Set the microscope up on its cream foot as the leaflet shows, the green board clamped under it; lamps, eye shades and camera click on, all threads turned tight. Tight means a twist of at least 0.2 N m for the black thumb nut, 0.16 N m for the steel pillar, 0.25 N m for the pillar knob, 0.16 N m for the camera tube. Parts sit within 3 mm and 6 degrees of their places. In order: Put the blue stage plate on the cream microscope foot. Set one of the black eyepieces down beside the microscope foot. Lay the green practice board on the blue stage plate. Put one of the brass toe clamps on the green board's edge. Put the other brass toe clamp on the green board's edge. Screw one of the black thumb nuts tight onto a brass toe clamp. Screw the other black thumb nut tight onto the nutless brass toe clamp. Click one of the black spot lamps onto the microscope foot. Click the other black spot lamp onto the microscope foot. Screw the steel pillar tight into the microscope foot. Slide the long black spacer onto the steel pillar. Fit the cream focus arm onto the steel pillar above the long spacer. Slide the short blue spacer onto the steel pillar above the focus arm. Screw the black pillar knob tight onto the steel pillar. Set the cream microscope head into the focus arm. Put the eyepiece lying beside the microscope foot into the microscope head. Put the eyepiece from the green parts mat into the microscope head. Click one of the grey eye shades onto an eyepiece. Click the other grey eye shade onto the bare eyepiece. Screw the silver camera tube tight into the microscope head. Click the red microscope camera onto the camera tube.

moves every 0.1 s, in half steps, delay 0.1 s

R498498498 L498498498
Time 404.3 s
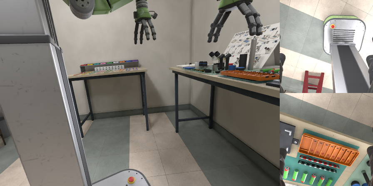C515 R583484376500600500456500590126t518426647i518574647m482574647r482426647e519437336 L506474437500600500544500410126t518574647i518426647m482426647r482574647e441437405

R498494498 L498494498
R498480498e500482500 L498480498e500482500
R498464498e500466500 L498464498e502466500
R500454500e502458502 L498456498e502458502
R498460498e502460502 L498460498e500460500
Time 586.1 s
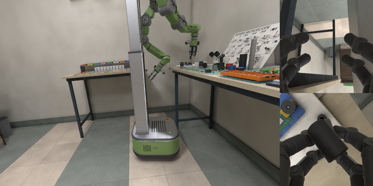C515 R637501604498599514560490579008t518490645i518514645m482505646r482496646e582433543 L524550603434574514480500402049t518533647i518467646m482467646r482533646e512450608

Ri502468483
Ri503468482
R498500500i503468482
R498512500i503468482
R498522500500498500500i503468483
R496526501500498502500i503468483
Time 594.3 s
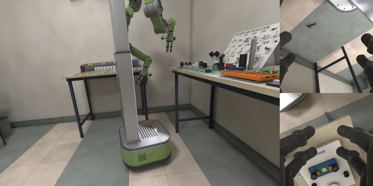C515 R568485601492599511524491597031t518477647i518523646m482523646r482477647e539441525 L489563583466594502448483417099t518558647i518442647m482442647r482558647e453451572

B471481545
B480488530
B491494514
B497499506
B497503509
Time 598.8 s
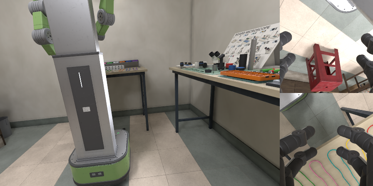C515 R348485590487599494409491541031t518477647i518524646m482523646r482477647e413441545 L346561511491595469571484431097t518556647i518443647m482443647r482557647e346450474

R570496514499420496500 L517448593519462502500i500511500m500511500r500489500
R575496516499414496500 L518444598519458502500i500511500m500511500r500489500
R576496513501412496500 L516444601521460502500t500497500i500512500m500512500r500488500
R575496509501412494500 L516440597521460502500t500495500i500511500m500511500r500489500
R577496507501410494500 L515432593521462502500t500493500i500505500m500505500r500495500
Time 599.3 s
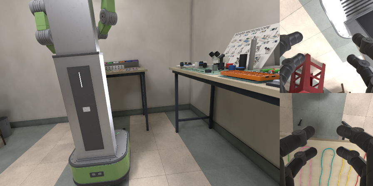C515 R366484593496599488404493471030t518477647i518523646m482523646r482477647e420438546 L350548536498599483590495458068t518544647i518460647m482460647r482540647e349451478

R578496505503410495500 L513422585518464500500t500491500i500504500m500504500r500496500
R578498501503412495500 L512416577516466501500t500492499i500512498m500512498r500488498
R579498496503410495500 L510406569516468501500t500499500i500502500m500502500r500498500
R579496496503410495500 L508400560515472501500t500496499i500504499m500504499r500496499
R580496492504410497500e545484452 L504394548513476502500t500499500i500495501m500495501r500505501e498498511
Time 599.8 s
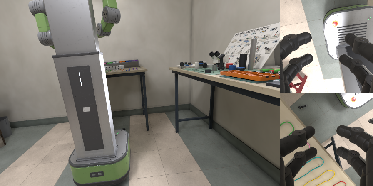C515 R387483595508599493456497410030t518477647i518523646m482523646r482477647e429433540 L353527559500600500599500489046t518534646i518472646m482472646r482528646e348451483

R579496488504412497500 L502390542511478502500t500499500
R578496484505412497500 L502388538509478502500
R578496484506410499500e552506436 L501390536509480502500e500498520
R580496480504410499500 L501390536509480502500
R579498478504412499500e545512432 L501388536508480500500
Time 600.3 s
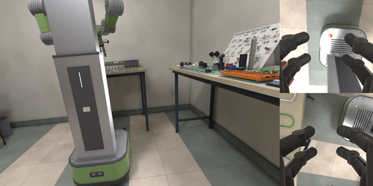C515 R410482592509599507545502410030t518477647i518523646m482523646r482477647e446432521 L353494572497599512599501513050t518533647i518467647m482467647r482533647e348449492

R579498478504414501500 L501388536508482500500
R575498479502418502500 L499394535509482502500
R562498481502430500500e513522453 L500408531507484503500e504458540
R546498487502448500500e504532471 L500430522506488501500
R525498493502470498500e501516485 L498460513504492499500e500484512
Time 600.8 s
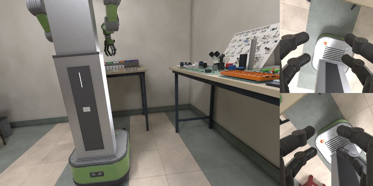C515 R427482587500599514591506458030t518477647i518523646m482523646r482477647e452434507 L353469581494598519596500528050t518533647i518467647m482467647r482533647e349442502

R507500496500490498500 L499486504
hold
hold
hold
hold
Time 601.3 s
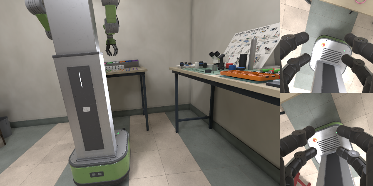C515 R430482586499599514595505470030t518477647i518523646m482523646r482477647e452436505 L353464583494598520595500532050t518533647i518467647m482467647r482533647e349440504

hold
R498500500
hold
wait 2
R500502498 L502500498
R500506498e500508500 L502506498e498502498
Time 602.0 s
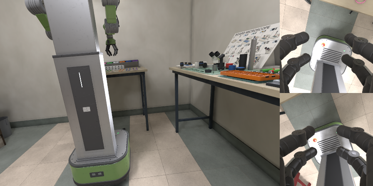C515 R430482586499599514595505470030t518477647i518523646m482523646r482477647e452436505 L353464583494598520595500532050t518533647i518467647m482467647r482533647e349440504

R500512498e498514502 L500512498e500510500
R500518498e498520500 L500518498e498518500
R500524498e500524500 L500524498e498524500
R502530500e500526498 L500532500e498530500
R502538500e500530498 L500538500e500534498
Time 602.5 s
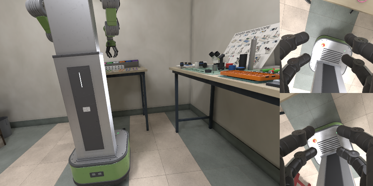C515 R430487586499599514595505470030t518477647i518523646m482523646r482477647e452440505 L354469583494598520595500532050t518533647i518467647m482467647r482533647e349443503

R500538500e500534500 L500536498e500534498
R500534498e500536500 L500534498e500534500
R500532498e500534500 L500532498e500534502
R500532498e500534500 L500534498e500534500
R500534498e500534500 L502534500e500534500
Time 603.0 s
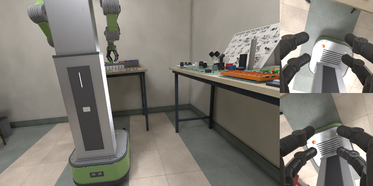C515 R430497586499599514595505470030t518477647i518523646m482523646r482477647e452449505 L353479583494598520595500531050t518533647i518467647m482467647r482533647e349452503

R500532500e500534500 L502532500e500532502
R502532500e500534500 L500530498e500532500
R502532500e500532500 L500532498e500532500
R500532498e500532500 L500534498e500534500
R500532498e500534500 L500534500e500534500
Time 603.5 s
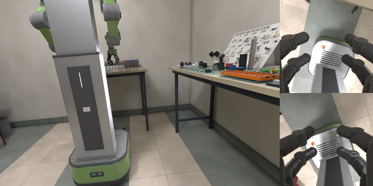C515 R430506586499599514595505470030t518477647i518523646m482523646r482477647e452458505 L354488583494598520595500532050t518533647i518467647m482467647r482533647e349461503

R500532498e500534500 L500530500e500532502
R500532498e500532500 L500532498e500532500
R500532498e500532500 L500532498e500532500
R500530500e500532500 L500530498e500532500
R500532500e500532500 L500532500e500532500
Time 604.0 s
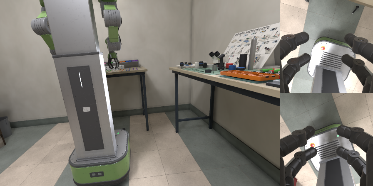C515 R430515586499599514595505470030t518477647i518523646m482523646r482477647e452469505 L353497583494598520595500531050t518533647i518467647m482467647r482533647e349472503

R500532500e500532500 L500532500e500532500
R500532498e500532500 L500532498e500532500
R502530498e500532500 L500530498e500532500
R502530498e500532500 L502530498e500532500
R500532500e500532500 L502530500e500532502
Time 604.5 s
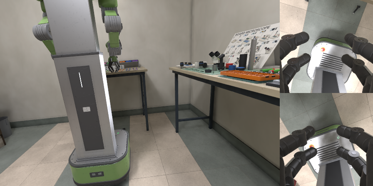C515 R430523586499599514595505470030t518477647i518523646m482523646r482477647e452476505 L353505583494598520595500532050t518533647i518467647m482467647r482533647e349479503

R500532500e500532500 L500532500e500532502
R500530500e500532500 L500532498e500532500
R500530498e500532500 L500532498e500532500
R500532498e500532500 L500532498e500532500
R500532498e500532500 L500532498e500532500
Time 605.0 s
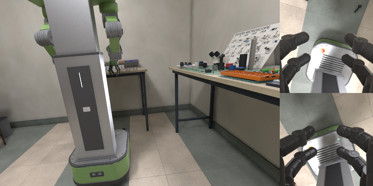C515 R430532586499599514595505470030t518477647i518523646m482523646r482477647e452485505 L353514583494598520595500531050t518533647i518467647m482467647r482533647e349488503

R500532500e500532500 L500530500e500530500
R500530500e500532500 L500530500e500530500
R502530498e500532500 L500530498e500532500
R500530498e500532500 L500532498e500532500
R500532500e500530500 L502530500e500532502
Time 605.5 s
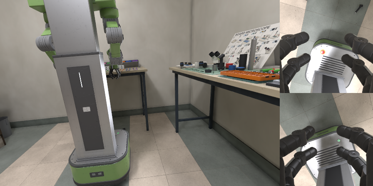C515 R430540586499599514595505470030t518477647i518523646m482523646r482477647e452493505 L353522583494598520595500531050t518533647i518467647m482467647r482533647e349496503

R500532500e500530500 L502530500e500530502
R500530498e500532500 L500530500e500530500
R500528498e500532500 L500532498e500530500
R500530500e500530500 L500530498e500532500
R502530500e500530500 L500528498e500530500
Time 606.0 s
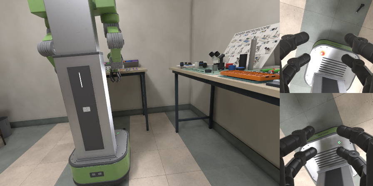C515 R430549586499599514595505470030t518477647i518523646m482523646r482477647e452502505 L354531583494598520595500532050t518533647i518467647m482467647r482533647e349505503

R502530498e500530500 L500528500e500530500
R500528498e500530500 L500528500e498530502
R500530500e500530500 L500532498e500530500
R500530500e500530500 L500530498e500530500
R500528498e500530500 L500528498e498530502
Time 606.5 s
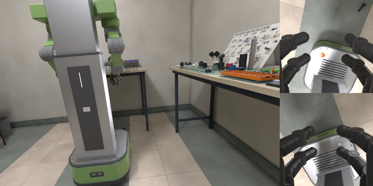C515 R430557586499599514595505470030t518477647i518523646m482523646r482477647e452510505 L353539583494598520595500532050t518533647i518467647m482467647r482533647e349513503

R500528498e500530500 L500528500e500530502
R500530500e500530500 L502532500e500530500
R500528500e498530502 L502528500e498528500
R500528500e500528500 L500528498e500528500
R500528498e500528500 L500528498e500528500
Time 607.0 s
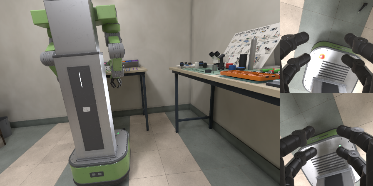C515 R430566586499599514595505470030t518477647i518523646m482523646r482477647e452519505 L353548583494598520595500532050t518533647i518467647m482467647r482533647e349522503

R500528498e500530500 L500528500e498528502
R500528500e500530500 L500528500e498530502
R500528500e500528500 L500528498e498530502
R500530500e500528500 L500530498e498530500
R500530498e500530500 L500530500e500528500
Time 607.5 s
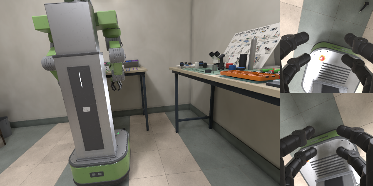C515 R430574586499599514595505470030t518477647i518523646m482523646r482477647e452527505 L353555583494598520595500531050t518533647i518467647m482467647r482533647e349530503

R502528498e500530500 L500528500e498528500
R502526500e500530500 L502526498e498528500
R500526500e498530502 L502526498e498528500
R500522500e498526502 L500522500e498524502
R500516498e498520502 L500516500e499518504
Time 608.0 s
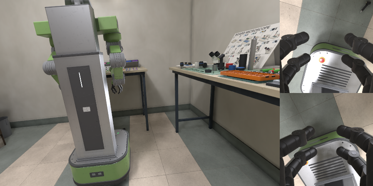C515 R430580586499599514595505470030t518477647i518523646m482523646r482477647e452534505 L354562583494598520595500531050t518533647i518467647m482467647r482533647e349537503

R500508500e498512502 L500508500e498510502
Re498506502 L500502498e498504502
hold
R500500498
hold
hold
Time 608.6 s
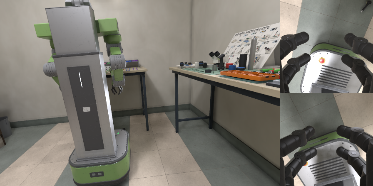C515 R430582586499599514595505470030t518477647i518523646m482523646r482477647e452537505 L354564583494598520595500532050t518533647i518467647m482467647r482533647e349539503

L500502500
R500506500 L500506500
R500512500e500512500 L500512500e500512500
R500518500e500522500 L500518498e500520500
R500524500e500528500 L500524498e500526500
R500530498e500532500 L500530500e500530500
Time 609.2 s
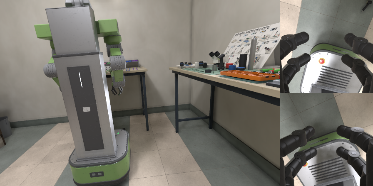C515 R430584586499599514595505470030t518477647i518523646m482523646r482477647e452539505 L354566583494598520595500532050t518533647i518467647m482467647r482533647e349542503

R500536498e500534498 L500536500e500536500
R500544500e500538498 L500544498e500542498
R500550500e500544498 L500548498e500546498
R500548500e500546500 L500548500e500546500
R500544500e500544500 L502544500e500544500
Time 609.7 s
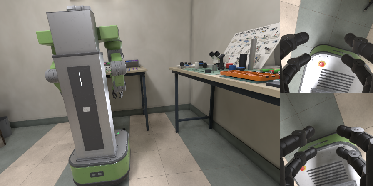C515 R430595586499599514595505470030t518477647i518523646m482523646r482477647e452549505 L353577583494598520595500531050t518533647i518467647m482467647r482533647e349552503

R502542498e500544500 L502544498e500544500
R502544498e500546498 L500544498e500546500
R500544500e500546500 L500544500e500544502
R500542500e500544500 L500542500e500542502
R500542498e500542500 L500542500e500542500
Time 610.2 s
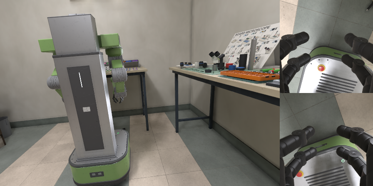C515 R430607586499599514595505470030t518477647i518523646m482523646r482477647e452561505 L353589583494598520595500532050t518533647i518467647m482467647r482533647e349564503

R500544498e500542500 L500542498e500544500
R500544500e500544500 L500544498e500544500
R500542500e500544500 L500542500e500542500
R500542500e500544500 L500542500e500542500
R500542500e500542500 L500542500e500542500
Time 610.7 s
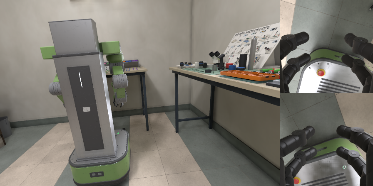C515 R430619586499599514595505470030t518477647i518523646m482523646r482477647e452573505 L353601583494598520595500532050t518533647i518467647m482467647r482533647e349576503

R500540498e500542500 L500540498e500542500
R500542498e500542500 L500542498e500542500
R500542500e500542500 L500542500e500544500
R500540500e500542500 L502540500e500542502
R502542500e500542500 L502542500e500542500
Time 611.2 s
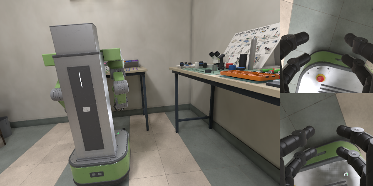C515 R430630586499599514595505470030t518477647i518523646m482523646r482477647e452584505 L353612583494598520595500532050t518533647i518467647m482467647r482533647e349587503

R500542500e500542500 L500542500e500542500
R500542498e500542500 L500542498e500542500
R500540498e500542500 L500540498e500540500
R500538500e500540500 L500538500e500540502
R500540500e500540500 L500540500e500540502
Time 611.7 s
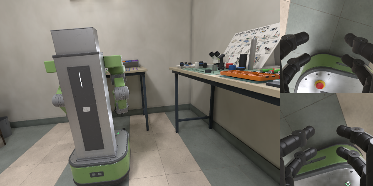C515 R430643586499599514595505470030t518477647i518523646m482523646r482477647e452598505 L354625583494598520595500531050t518533647i518467647m482467647r482533647e349601503

R500542500e500542500 L500542500e500540500
R500538500e500540500 L500538500e500540500
R500538500e500540500 L500540500e500540500
R502538498e500540500 L500538498e500540500
R500540500e500540500 L500540498e500540500
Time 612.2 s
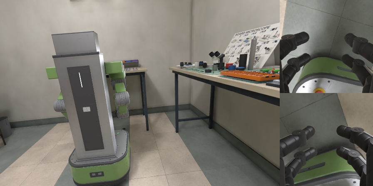C515 R430653586499599514595505470030t518477647i518523646m482523646r482477647e452606505 L353634583494598520595500532050t518533647i518467647m482467647r482533647e349609503

R500540500e500540500 L500540500e500540500
R500540500e500540500 L500540500e500540502
R500540500e500540500 L500540500e500540500
R500538500e500540500 L500538500e500538500
R500538500e500540500 L500538500e500538500
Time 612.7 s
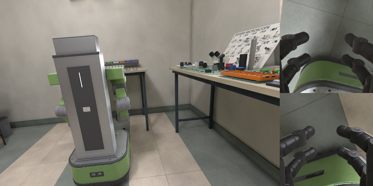C515 R430663586499599514595505470030t518477647i518523646m482523646r482477647e452617505 L353645583494598520595500532050t518533647i518467647m482467647r482533647e349620503

R500538500e500538500 L500538500e500538500
R500536498e500536500 L500536498e500538500
R500536498e500536500 L500536498e500538500
R500536500e500538500 L500536500e500538502
R500536500e500538500 L502534500e500536502
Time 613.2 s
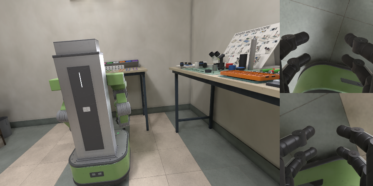C515 R430674586499599514595505470030t518477647i518523646m482523646r482477647e452627505 L353655583494598520595500531050t518533647i518467647m482467647r482533647e349630503

R500530500e500534500 L502530500e500532502
R500524500e498530502 L500524500e498528502
R500518500e498524502 L498518500e499522504
R500512500e498516502 L500512500e498514502
hold
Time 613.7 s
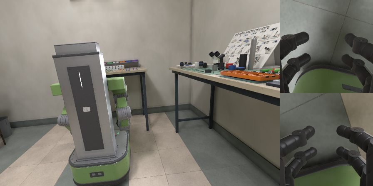C515 R430681586499599514595505470030t518477647i518523646m482523646r482477647e452636505 L353663583494598520595500531050t518533647i518467647m482467647r482533647e349639504

hold
hold
R495510527498500500500
R492522559496500499500
R488530580494500499500
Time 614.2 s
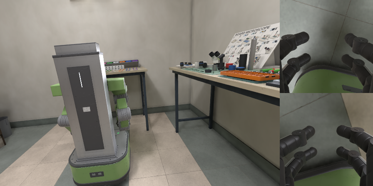C515 R430683590499599513595505470030t518477647i518523646m482523646r482477647e451637508 L354664583494598520595500532050t518533647i518467647m482467647r482533647e349639504

R484532593494500499500
R483534599496500501500
R486534601496500501500
R487536597496500499500
R486540593496500499500
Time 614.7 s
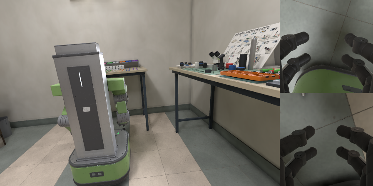C515 R425694618500600505595501470030t518477647i518523646m482523646r482477647e443638540 L354664583494598520595500532050t518533647i518467647m482467647r482533647e349639504

R487548586496500501500
R490552580498500500500
R493558569500500500500
R494562560500500502500
R495558548500500502500
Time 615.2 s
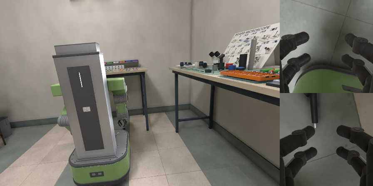C515 R423707636501600500595499470030t518477647i518523646m482523646r482477647e439635559 L354664583494598520595500532050t518533647i518467647m482467647r482533647e349639503

R497546535
R498526519
R499508506
hold
R500500500
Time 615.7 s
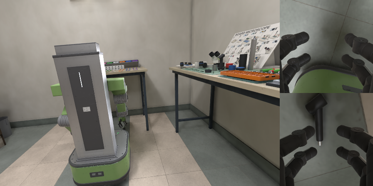C515 R423715642500600500595500470030t518477647i518523646m482523646r482477647e438633569 L354664583494598520595500532050t518533647i518467647m482467647r482533647e349639503

R498504500500500500500
R489524504500502500500
R479544508500504500500
R483550506
R491548504502502500500
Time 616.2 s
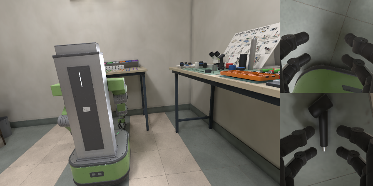C515 R419723644500600499595500468030t518477647i518523646m482523646r482477647e435630575 L354664583494598520595500532050t518533647i518467647m482467647r482533647e349639503

R496538503e494494522
R498524500
R500512500
R500502500
hold
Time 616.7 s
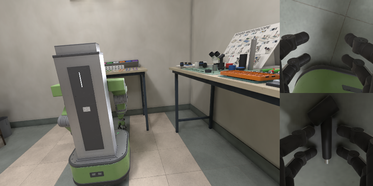C515 R419729644500600500595500468030t518477647i518523646m482523646r482477647e434629578 L354664583494598520595500531050t518533647i518467647m482467647r482533647e349640504

hold
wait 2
Rt500507499i500495500m500495500r500505500
Rt500512499i500490500m500489500r500511500
Rt500505499i500495499m500494499r500506499
Rt500513495i500481492m500481492r500520492
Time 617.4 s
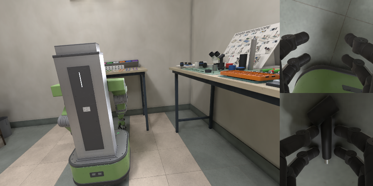C515 R419729644500600500595500468015t518485646i518516646m482516647r482484647e434629578 L354664583494598520595500532050t518533647i518467647m482467647r482533647e349640504

Rt500499500i500497500m500497500r500503500
Rt500503499i500496499m500496499r500504499
Rt500514494i500481492m500480491r500520491
Rt500525487i500466480m500465479r500535479
R500492500t500528484i500462475m500461474r500539474
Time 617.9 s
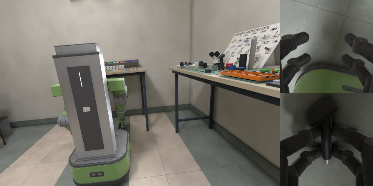C515 R419729644500600500595500468010t518487645i518513645m482513645r482487645e434629578 L354664583494598520595500532050t518533647i518467647m482467647r482533647e349640504

R500480500m500462475
R500472498t500526485
R500468500r500537476
R500476500
R500488500
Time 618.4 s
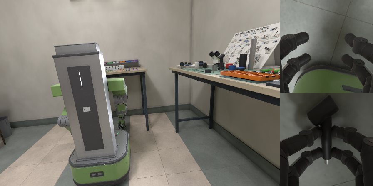C515 R419724644500600501595500468009t518488645i518513645m482512645r482488645e435631575 L354664583494598520595500532050t518533647i518467647m482467647r482533647e349640504

hold
hold
hold
R504470489
R506438478502500500500
R507418466
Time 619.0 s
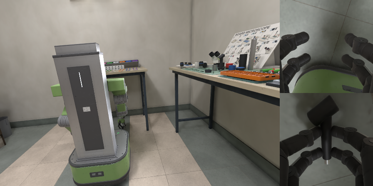C515 R420719642500600501595500468009t518488645i518513645m482512645r482488645e435632572 L354664583494598520595500531050t518533647i518467647m482467647r482533647e349640504

R509412455502500502500
R512416440504500501500
R515426423504498499500
R518440409504498499500
R519452400504500499500
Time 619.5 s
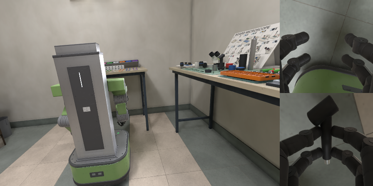C515 R423698627500600506595502469009t518488645i518513645m482512645r482488645e440637551 L354664583494598520595500532050t518533647i518467647m482467647r482533647e349640504

R519458394504500499500
R519460392502498500500
R521460392502498500500
R521462394504498499500
R518466407504500499500
